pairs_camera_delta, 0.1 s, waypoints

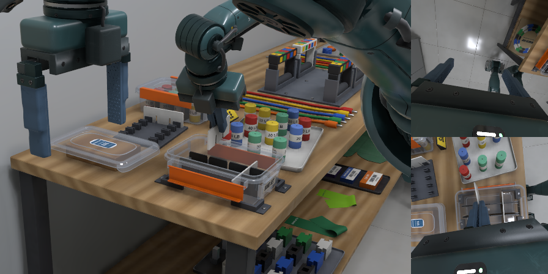R 26 -24 1026, 17 64 75, 92 17 -35, 2. L -135 -11 600, -4 93 36, 50 -30 81, 110. Base. Camera 1213, 4 -93 -36

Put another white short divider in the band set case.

R: position x=+11 y=+9 z=-16 rotation rx=-0.4 ry=+6.5 rz=+2.2 grip=-2 | L: position x=+0 y=+0 z=+0 | base forward=+0 left=+0 turn_left=+0.0
